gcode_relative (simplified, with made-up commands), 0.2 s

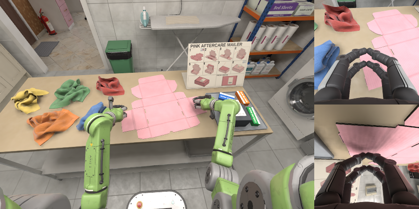R 635 -287 858, 71 28 -65, -37 93 1, 0, tips 18 -8 146, 18 5 146, -18 6 146, -18 -7 146. L 547 173 922, 76 -8 -65, -11 -99 0, 0, tips 18 7 146, 18 -6 146, -18 -7 146, -18 6 146. Base. Head -3 52. Camera 108 -5 1511, 62 -3 -78, -6 -100 0

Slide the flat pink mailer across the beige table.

T1 G91 G1 X0.0 Y0.1 Z-8.3
T2 G91 G1 X3.4 Y-25.5 Z-32.8 A0.1 B-0.3 C4.2 S0.0
